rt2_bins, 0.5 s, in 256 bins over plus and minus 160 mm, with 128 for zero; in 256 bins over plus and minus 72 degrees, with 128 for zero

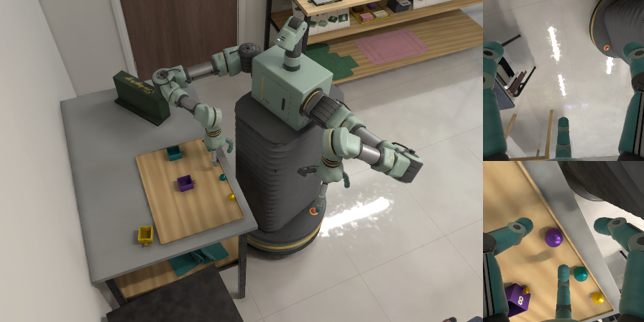R 338 -82 49, -9 3 -100, -17 99 4, 82, tips 0 -49 147, 42 24 147, -43 25 147. L 300 428 309, 0 0 -100, 0 -100 0, 142, tips 0 82 147, 71 -41 147, -71 -41 147. Base. Camera 1040 835 1467, -42 -46 -79, -74 67 1

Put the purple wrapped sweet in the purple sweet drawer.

0 129 128 110 128 127 128 176 128 145 128 114 120 128 142 120 128 128 128 128 128 128 128 0 128 128 128 128 128 128 128 128 128 128 128 128
